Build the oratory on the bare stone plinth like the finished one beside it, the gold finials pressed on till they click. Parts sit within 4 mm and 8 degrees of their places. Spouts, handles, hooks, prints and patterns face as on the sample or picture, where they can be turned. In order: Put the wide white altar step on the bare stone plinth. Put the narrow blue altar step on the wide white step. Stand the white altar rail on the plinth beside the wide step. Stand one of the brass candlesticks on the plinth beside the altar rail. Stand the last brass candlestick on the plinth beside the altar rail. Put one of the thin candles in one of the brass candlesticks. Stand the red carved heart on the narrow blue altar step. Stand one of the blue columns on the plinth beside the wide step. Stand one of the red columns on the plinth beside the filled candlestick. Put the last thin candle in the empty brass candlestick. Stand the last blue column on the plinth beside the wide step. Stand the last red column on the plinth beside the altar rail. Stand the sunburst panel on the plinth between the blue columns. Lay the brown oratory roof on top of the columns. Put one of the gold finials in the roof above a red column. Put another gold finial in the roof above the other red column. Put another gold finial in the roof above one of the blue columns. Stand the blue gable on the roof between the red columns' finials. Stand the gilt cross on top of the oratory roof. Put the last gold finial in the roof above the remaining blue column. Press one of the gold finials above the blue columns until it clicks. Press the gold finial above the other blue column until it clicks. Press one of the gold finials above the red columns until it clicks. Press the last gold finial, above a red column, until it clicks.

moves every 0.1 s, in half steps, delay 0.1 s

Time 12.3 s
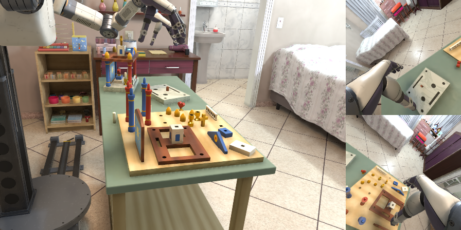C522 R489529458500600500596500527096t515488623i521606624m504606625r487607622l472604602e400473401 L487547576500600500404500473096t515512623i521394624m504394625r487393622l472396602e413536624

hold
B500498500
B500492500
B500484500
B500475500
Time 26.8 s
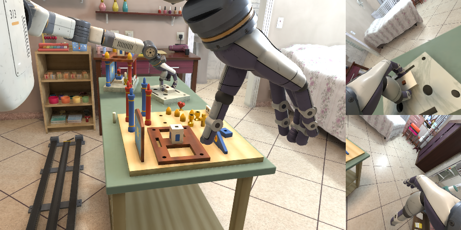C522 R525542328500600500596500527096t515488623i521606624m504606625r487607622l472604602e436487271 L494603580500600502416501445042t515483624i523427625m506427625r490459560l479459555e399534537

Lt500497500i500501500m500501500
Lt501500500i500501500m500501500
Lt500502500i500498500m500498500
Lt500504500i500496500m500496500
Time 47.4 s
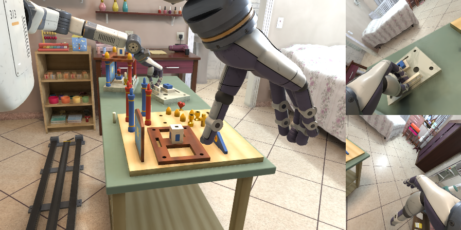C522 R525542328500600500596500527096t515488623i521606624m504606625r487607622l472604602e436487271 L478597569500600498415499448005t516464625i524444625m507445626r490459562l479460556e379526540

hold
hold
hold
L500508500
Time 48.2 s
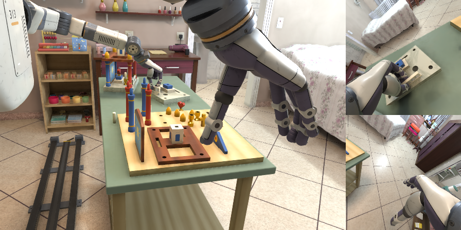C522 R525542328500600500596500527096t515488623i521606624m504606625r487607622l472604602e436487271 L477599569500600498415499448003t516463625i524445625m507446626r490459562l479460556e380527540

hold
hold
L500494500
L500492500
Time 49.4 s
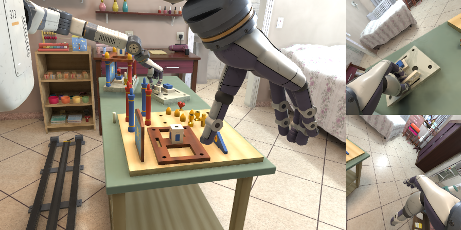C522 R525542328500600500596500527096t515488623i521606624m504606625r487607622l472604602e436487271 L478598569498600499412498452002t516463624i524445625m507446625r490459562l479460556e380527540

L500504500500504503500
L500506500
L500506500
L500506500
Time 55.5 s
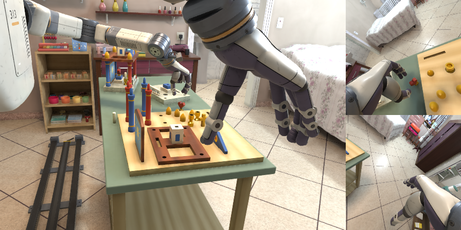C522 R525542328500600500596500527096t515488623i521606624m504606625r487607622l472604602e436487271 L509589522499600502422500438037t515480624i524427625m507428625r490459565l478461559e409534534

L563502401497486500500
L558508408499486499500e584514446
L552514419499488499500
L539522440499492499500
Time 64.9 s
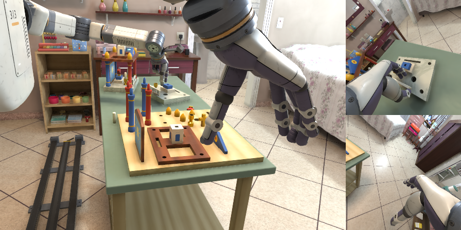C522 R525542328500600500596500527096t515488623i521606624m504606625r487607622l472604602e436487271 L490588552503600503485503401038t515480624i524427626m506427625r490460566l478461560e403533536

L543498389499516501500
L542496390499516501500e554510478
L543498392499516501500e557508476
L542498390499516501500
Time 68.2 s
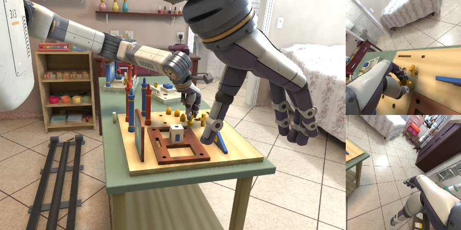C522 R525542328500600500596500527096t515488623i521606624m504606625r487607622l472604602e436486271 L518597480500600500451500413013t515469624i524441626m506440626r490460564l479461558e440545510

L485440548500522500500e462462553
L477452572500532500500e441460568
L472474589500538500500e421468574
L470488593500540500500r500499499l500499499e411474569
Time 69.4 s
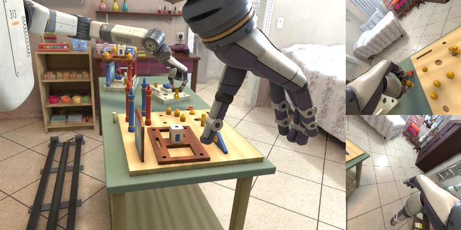C522 R525542328500600500596500527096t515488623i521606624m504606625r487607622l472604602e436487271 L503586527499600500405499467013t515470625i524442626m506441626r490459561l478460555e398530538

L474504591500540500500
L473506590501540499500
L473508590501542499500e486494503
L471510591500542500500
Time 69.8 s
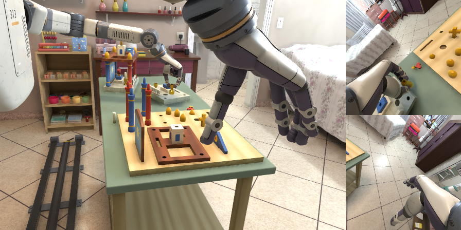C522 R525542328500600500596500527096t515488623i521606624m504606625r487607622l472604602e436487271 L498588545499600500400499494013t515470625i524442626m506441626r490459561l478460555e392529539

L474512583499538499500
L477520572500534500500
L484524552501526499500
L490530532503518500500
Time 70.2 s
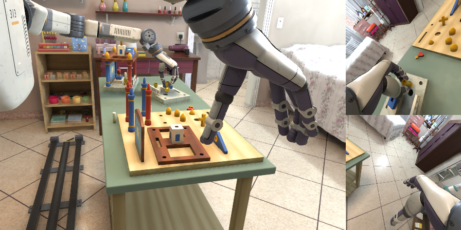C522 R525542329500600500596500527096t515488623i521606624m504606625r487607622l472604602e436486271 L493591561500600499402500519013t515470625i524442626m506441626r490459561l478460555e396531538

L495526515
L497514506
L500502500500500500500i500503500
hold
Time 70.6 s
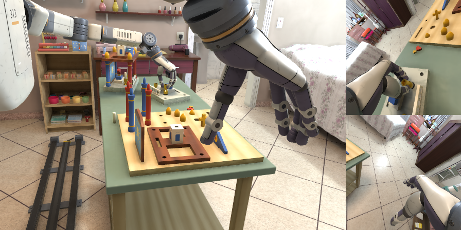C522 R525542329500600500596500527096t515488623i521606624m504606625r487607622l472604602e436486271 L492595564500600500403500525013t515470625i524442626m506441626r490459561l478460555e398533537

hold
L501500501496500501500
L501502501491500503500
L501504501491500503500
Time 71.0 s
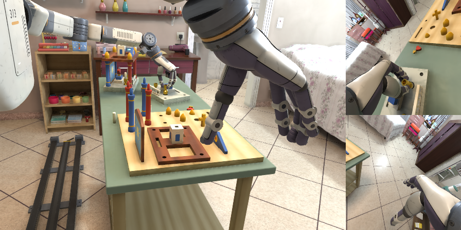C522 R525542328500600500596500527096t515488623i521606624m504606625r487607622l472604602e436486271 L492595564499600498403500525013t515469625i524442626m506441626r490459561l478460555e399534537

L500506500
L500506500
L499506499
L500506500
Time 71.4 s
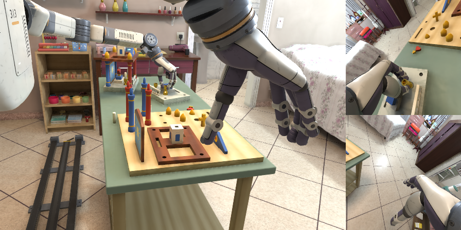C522 R525542328500600500596500527096t515488623i521606624m504606625r487607622l472604602e436486271 L492596564498600495403499525013t515469625i524442626m506441626r490459561l478460555e400534537

L500506500
L500504500
hold
hold
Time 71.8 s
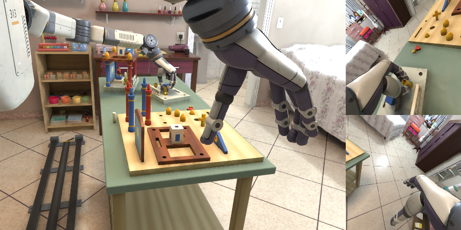C522 R525542328500600500596500527096t515488623i521606624m504606625r487607622l472604602e436486271 L492598564498600495403499525013t515469625i524442626m506441626r490459561l478460555e400535536

hold
L500504500
L500508500
L500510500
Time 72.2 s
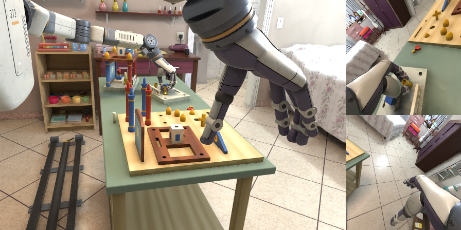C522 R525542328500600500596500527096t515488623i521606624m504606625r487607622l472604602e436486271 L492598564498600496403499525013t515469625i524442626m506441626r490459561l478460555e401535536

L500508500
hold
hold
hold
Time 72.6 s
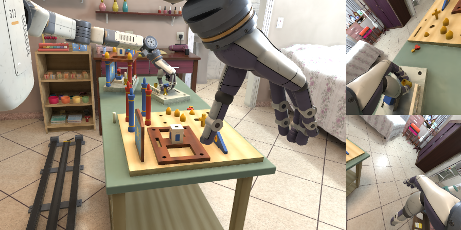C522 R525542328500600500596500527096t515488623i521606624m504606625r487607622l472604602e436486271 L492599564498600496403499525013t515469625i524442626m506441626r490459561l478460555e401536536

Lt501495499m500502499
Lt500498500i500501500m500501500
Lt500501500i500499500m500499500
Lt500503500i500496500m500496500
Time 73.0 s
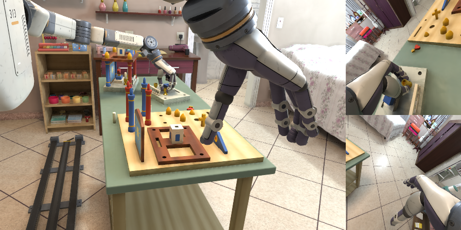C522 R525542328500600500596500527096t515488623i521606624m504606625r487607622l472604602e436486271 L492599564498600496403499525014t515470625i524442627m506441626r490459561l478460555e401536536

Lt500505500i500494500m500494500
Lt500510499i499486499m500488500r500500502l500500502
Lt500505499i499489499m500491500l501501503
Li499494499m500495499r500500503
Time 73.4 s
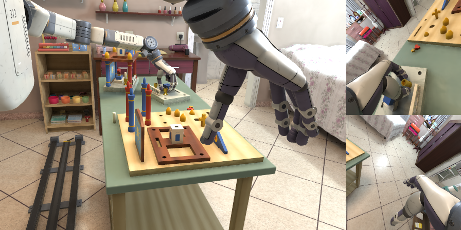C522 R525542328500600500596500527096t515488623i521606624m504606625r487607622l472604602e436486271 L492599564498600496403499525033t515478624i524430626m506430626r490459562l478460557e401536536

Lt500499500i500499500m500499500l501501503
Lr500500502l500500502
Lr500500502
Li500501500
L500496500
L500486500
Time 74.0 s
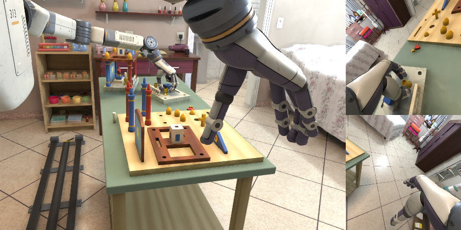C522 R525542328500600500596500527096t515488623i521606624m504606625r487607622l472604602e436486271 L492599564498600496403499525033t515477624i524429626m506429626r490459566l479461560e401536536

L499472496
L493460479501498499500
L485456456501494499500
L477464427501490499500e430464517
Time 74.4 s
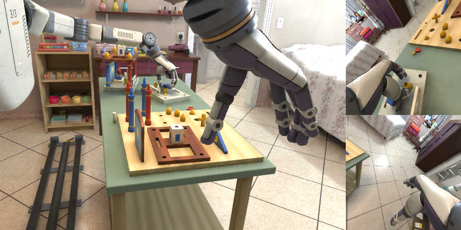C522 R525542329500600500596500527096t515488623i521606624m504606625r487607622l472604602e436486271 L491592560499600496403500523033t515477624i524430626m506429626r490459566l479461560e395532538

L472476408500486500500
L469486399501486499500
L471492398501486499500
L469498396500486500500
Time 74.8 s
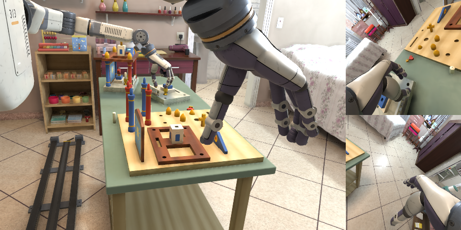C522 R525542328500600500596500527096t515488623i521606624m504606625r487607622l472604602e436486271 L486589544500600498401500515033t515477624i524430626m506429626r490459566l479461560e384527540

L471500395500486500500
L471504398501486501500
L472510402501486501500
L476520418500488500500
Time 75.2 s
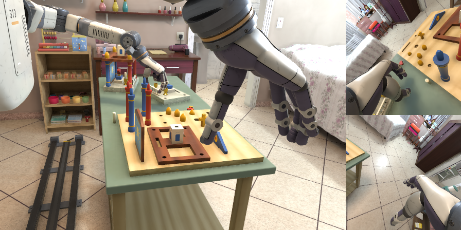C522 R525542328500600500596500527096t515488623i521606624m504606625r487607622l472604602e436486271 L480589524500600499400500505033t515477624i524430626m506429626r490459566l479461560e377524540

L481530437500490500500
L489536463
L496534484
L500522497500500500500
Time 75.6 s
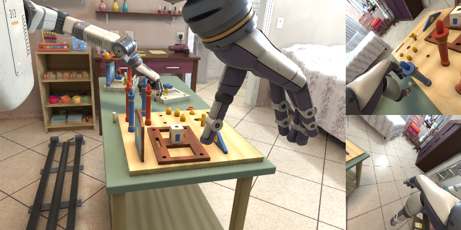C522 R525542328500600500596500527096t515488623i521606624m504606625r487607622l472604602e436486271 L477596512500600500400500499033t515477624i524430626m506429626r490459566l479461560e377526540

hold
hold
hold
L500508500t500495500i500506500m500506500
L500518500500498500500
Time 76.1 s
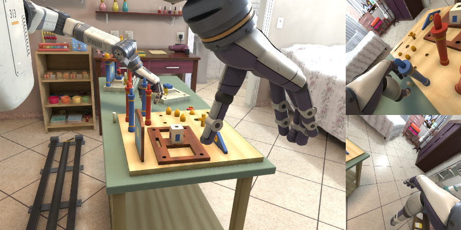C522 R525542328500600500596500527096t515488623i521606624m504606625r487607622l472604602e436486271 L477597512500600500400500499033t515477624i524430626m506429626r490459566l479461560e377526540

L500526500t500495500i500506500m500506500
L500526500t500495500i500506500m500506500
L500522500t500496500i500506500m500506500
L500516500t500496500i500506500m500506500
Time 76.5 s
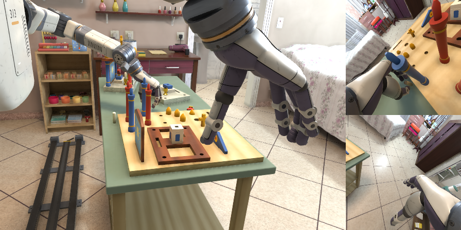C522 R525542328500600500596500527096t515488623i521606624m504606625r487607622l472604602e436486271 L477602512500600500400500498018t515471624i524438626m506437626r490459566l479461560e378528540

L500508500t500496500i500506500m500506500
Lt500495500i500506500m500506500
Lt500495500i500507500m500506500
Lt500499499i500504499m500504499
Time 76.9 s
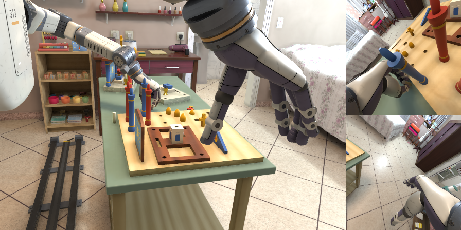C522 R525542328500600500596500527096t515488623i521606624m504606625r487607622l472604602e436486271 L477603512500600500400500499007t515466625i524445626m506444626r490459566l479461560e378529540

Lt500496498i499503498m500502498r500500499l500500499
L501494501i499501498r500500498l500500498
L501482501r500500497l500500497
L501466516501496499500r500500497
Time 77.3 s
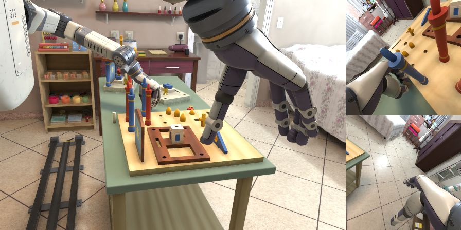C522 R525542328500600500596500527096t515488623i521606624m504606625r487607622l472604602e436486271 L477603513500600500400500498005t515466624i524446625m507445625r490459564l478461558e378529540

L501458541501492499500
L502458571500486500500
L503462592499480501500
L504468605500478500500
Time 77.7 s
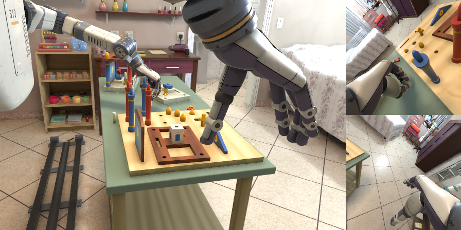C522 R525542328500600500596500527096t515488623i521606624m504606625r487607622l472604602e436486271 L477595522500600500400500492005t515466624i524446625m507445625r490459562l478461556e376525540

L504472610500478500500
L502474612500478500500
L502476612500476500500
L502478612501476501500
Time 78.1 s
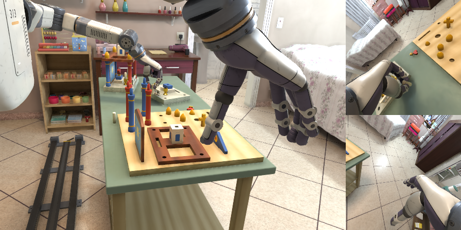C522 R525542328500600500596500527096t515488623i521606624m504606625r487607622l472604602e436486271 L477589544500600499403500476005t515466624i524446625m507445625r490459562l478461556e373523540

L504478610500476500500
L504478610501476499500e517494503
L502480609501476499500e524500502
L504486602503478500500e530504502
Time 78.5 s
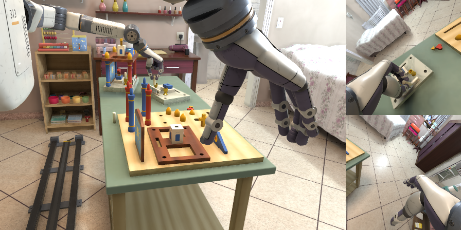C522 R525542328500600500596500527096t515488623i521606624m504606625r487607622l472604602e436487271 L478584569501600500409500458005t515466624i524446625m507445625r490459562l478461556e377522540

L501498588501482501500
L502508568500486500500
L501520541500492500500
L501524518
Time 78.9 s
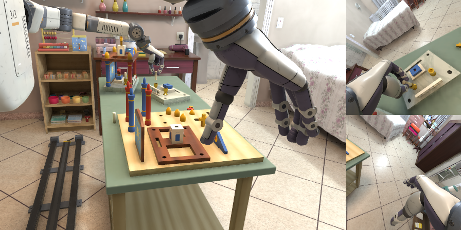C522 R525542328500600500596500527096t515488623i521606624m504606625r487607622l472604602e436487271 L478584583500600499414500450005t515466624i524446625m507445625r490459562l478461556e381524540

hold
hold
hold
hold
